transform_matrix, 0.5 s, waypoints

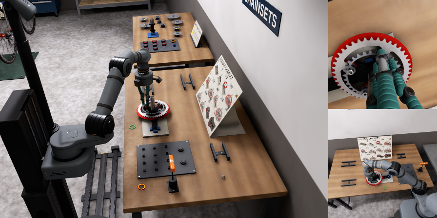R 419 449 62, 0 1 -100, -39 92 1, 19. Base. Camera 449 -1100 1070, 4 82 -57, 100 -8 -5
matrix: -0.921 -0.390 -0.005 0.419 -0.390 0.921 0.010 0.449 0.001 0.011 -1.000 0.062; gripper: 0.019
base: 0.000 0.000 0.000

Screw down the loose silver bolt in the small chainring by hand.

matrix: -0.921 -0.390 -0.006 0.419 -0.390 0.921 0.008 0.449 0.003 0.010 -1.000 0.062; gripper: 0.009
